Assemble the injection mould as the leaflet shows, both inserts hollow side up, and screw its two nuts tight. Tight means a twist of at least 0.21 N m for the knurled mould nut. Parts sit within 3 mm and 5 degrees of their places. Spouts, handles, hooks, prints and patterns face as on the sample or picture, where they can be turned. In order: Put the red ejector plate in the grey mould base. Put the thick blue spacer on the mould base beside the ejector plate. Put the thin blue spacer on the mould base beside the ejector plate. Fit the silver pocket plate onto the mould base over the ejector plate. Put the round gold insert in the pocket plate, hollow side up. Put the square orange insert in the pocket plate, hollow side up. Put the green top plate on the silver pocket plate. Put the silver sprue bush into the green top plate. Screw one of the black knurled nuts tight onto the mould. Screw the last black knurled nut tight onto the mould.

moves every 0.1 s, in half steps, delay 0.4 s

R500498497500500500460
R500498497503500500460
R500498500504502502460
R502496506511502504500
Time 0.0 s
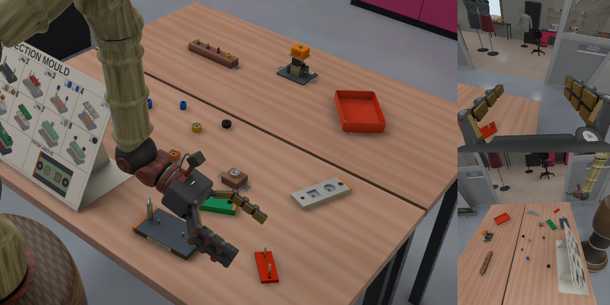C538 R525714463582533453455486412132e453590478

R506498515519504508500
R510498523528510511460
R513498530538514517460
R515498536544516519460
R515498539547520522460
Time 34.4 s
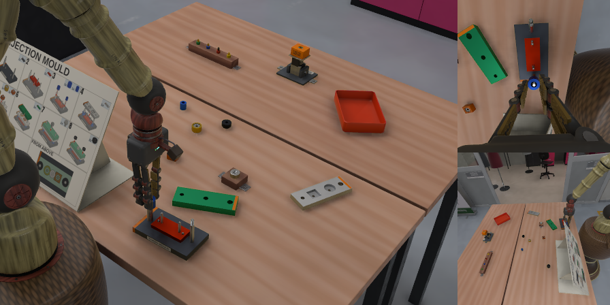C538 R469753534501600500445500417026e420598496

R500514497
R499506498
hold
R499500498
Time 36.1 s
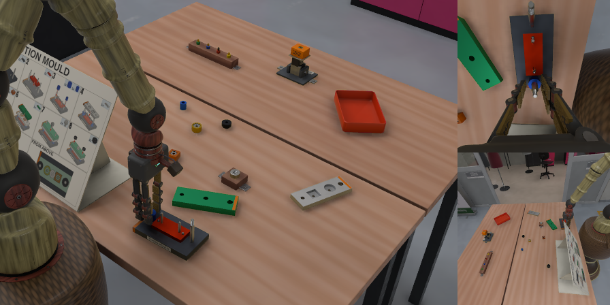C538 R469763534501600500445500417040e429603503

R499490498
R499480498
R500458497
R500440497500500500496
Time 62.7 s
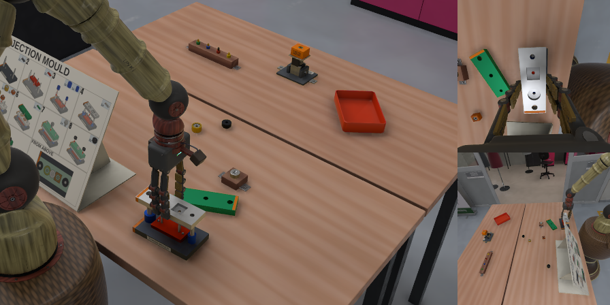C538 R482748525502600500445501416056e422600493

R499528498
R499518498
R499508498
R499502498
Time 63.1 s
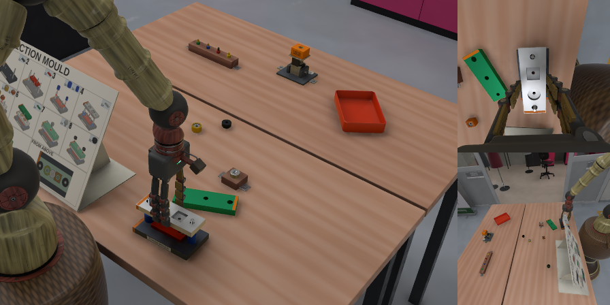C538 R482755525502600500445501416056e427602495

hold
hold
hold
hold
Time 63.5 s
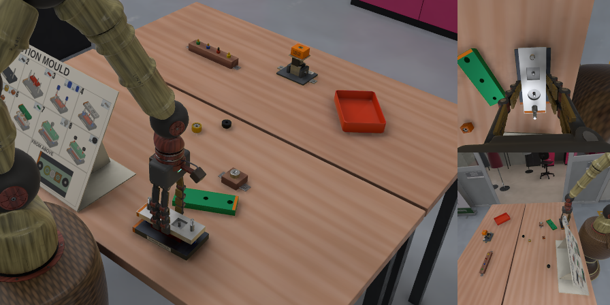C538 R482759525501600500445501416056e430604497

R499502498500500500515
hold
hold
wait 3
R498496497
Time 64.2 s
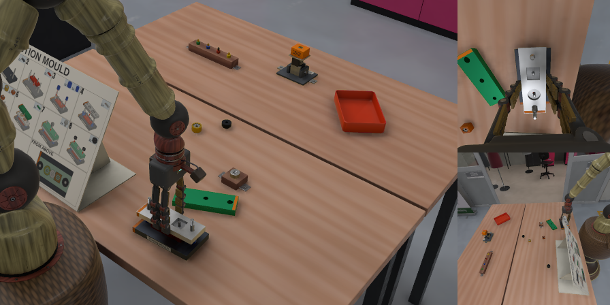C538 R482759525501600500445501416056e431604498

hold
hold
hold
R499490498
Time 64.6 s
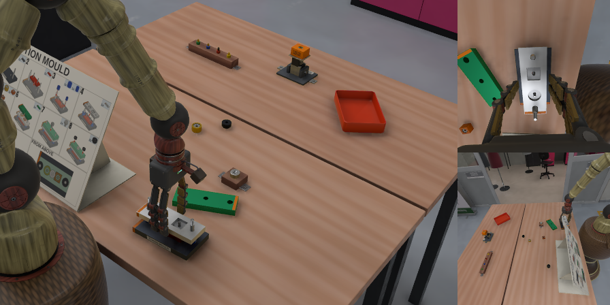C538 R483760525501600500445501416071e431604498

R499480498
R499458498
R500442500502500499477
R501430512
R502434529500500500500
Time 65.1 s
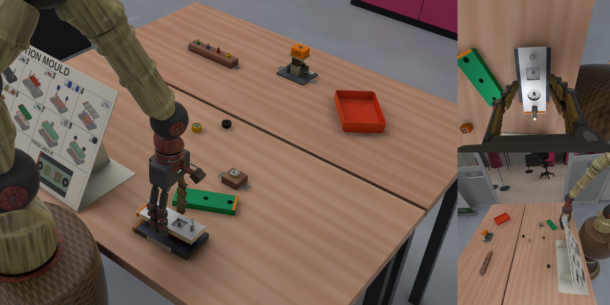C538 R482760525501600500445501416071e431604497

R507452558
R509472584
R512490604
R511500613
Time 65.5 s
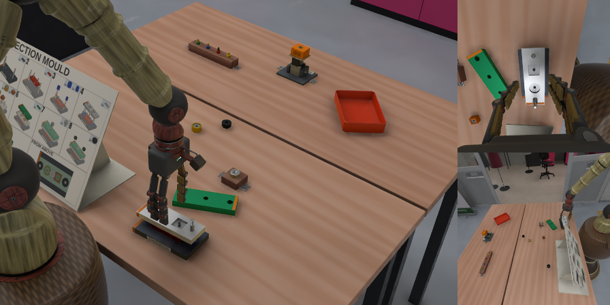C538 R482749526502600501445502416071e422600493

R509508617501500502500
R509510617
R510512616
R510516616
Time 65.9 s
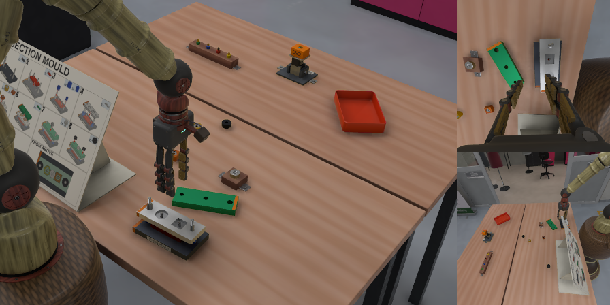C538 R484742539502600500445501416053e424600498

R510518616503498500500
R510518616
R511516617
R510516616
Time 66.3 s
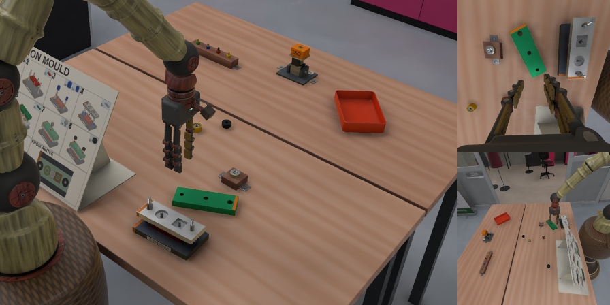C538 R486744563501600499445500416048e432604512

R512516614
R512518614
R513518616503500500500
R512518614
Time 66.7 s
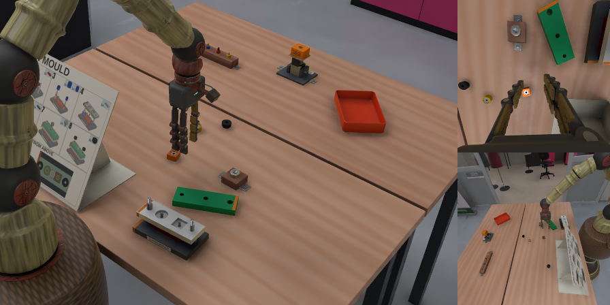C538 R488748590501600499446499416048e439612527

R510516606
R509514594
R507508568
R506504544
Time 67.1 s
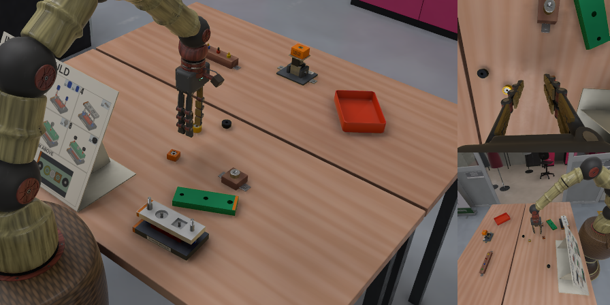C538 R491752614501600499446499416048e444622543

R502500519
R501498504
hold
hold
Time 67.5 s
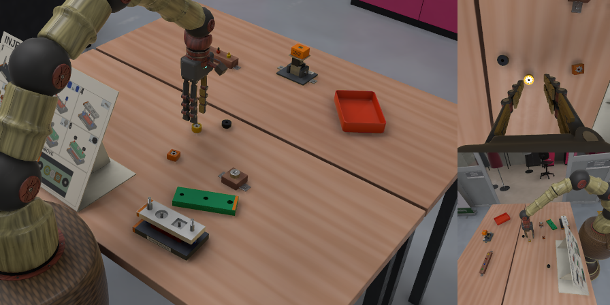C538 R492755634500600499446499416048e447633555

hold
hold
hold
hold
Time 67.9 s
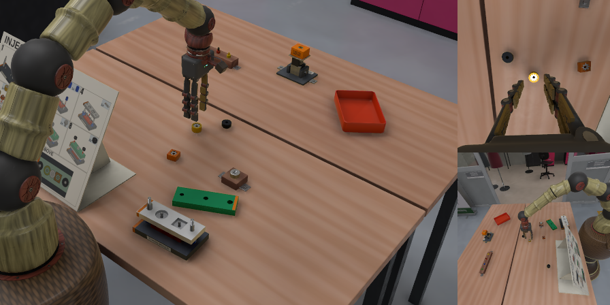C538 R493756637500600500446500416048e447634557

hold
hold
R499494496
hold
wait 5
